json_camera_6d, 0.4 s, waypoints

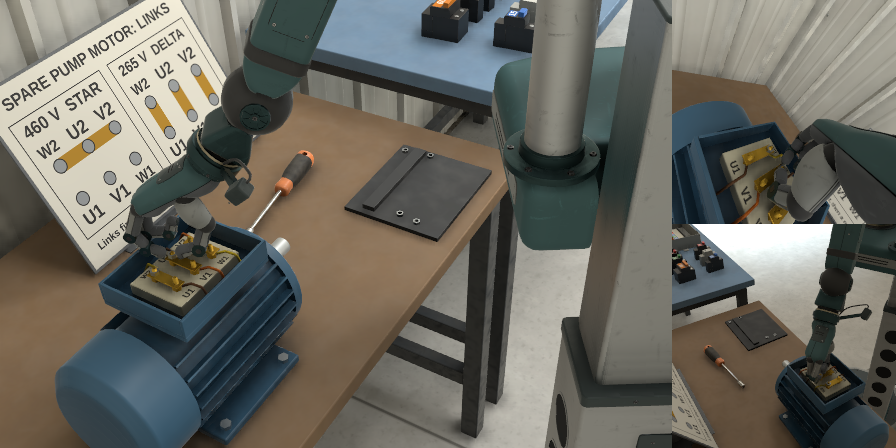R -194 40 1012, 2 81 58, -100 -4 9, 3, tips 19 34 105, 18 61 108, 6 44 71. Base. Camera 868, -6 -77 -64
{"arm": {"position": [-0.194, 0.040, 1.012], "rotation": [-0.094, 0.579, -0.810, -0.995, -0.042, 0.085], "gripper": 0.003, "thumb": [0.019, 0.034, 0.105], "index": [0.018, 0.061, 0.108], "middle": [0.006, 0.044, 0.071]}, "base": [0.000, 0.000, 0.000]}

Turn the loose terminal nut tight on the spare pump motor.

{"arm": {"position": [-0.194, 0.040, 1.012], "rotation": [-0.093, 0.578, -0.810, -0.996, -0.042, 0.085], "gripper": 0.000, "thumb": [0.008, 0.036, 0.105], "index": [0.028, 0.057, 0.108], "middle": [0.006, 0.044, 0.071]}, "base": [0.000, 0.000, 0.000]}
